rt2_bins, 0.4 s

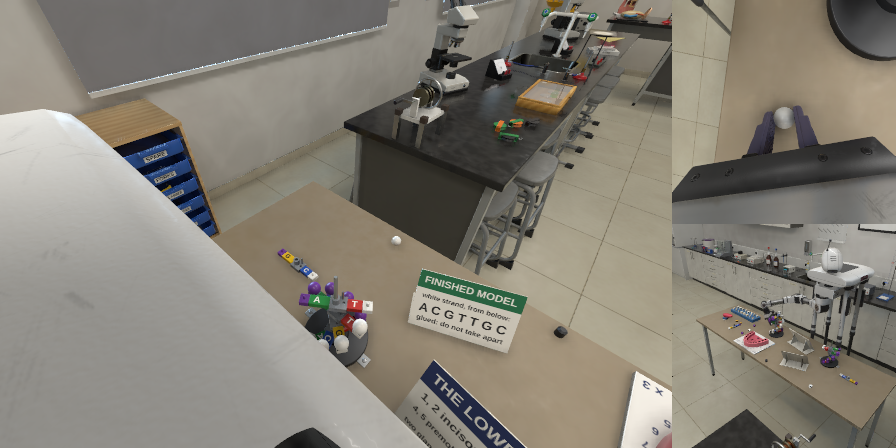R 368 -527 19, -14 33 -93, 91 42 1, 27. Base. Head 44 43. Camera 230 57 661, 53 51 -68, 69 -72 0

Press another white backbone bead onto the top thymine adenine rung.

0 132 127 146 128 128 128 197 128 128 128 128 128
